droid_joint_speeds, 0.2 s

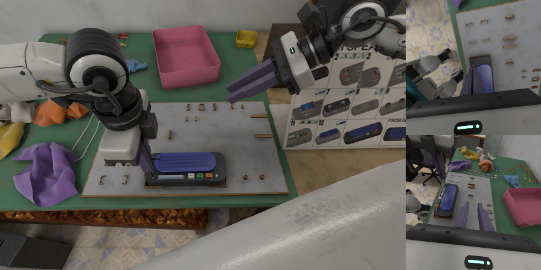R joints 72 83 -76 115 -57 48 -52, 454 -221 186, 31 71 -63, 93 -38 3, 26. L joints 95 18 -95 108 -87 85 159, 374 18 116, 0 0 -100, 93 -36 0, 2. Torso joints 374. Base. Head -21 54. Camera 138 -26 514, 55 -21 -81, -35 -94 0

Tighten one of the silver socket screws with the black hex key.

[0.00, 0.00, 0.00, 0.00, 0.00, 0.00, 0.00, 0.80, -0.03, 0.00, 0.03, 0.02, -0.03, 0.03, -1.45, 1.00, 0.000, 0.000, 0.000, 0.00, 0.00, 0.00]
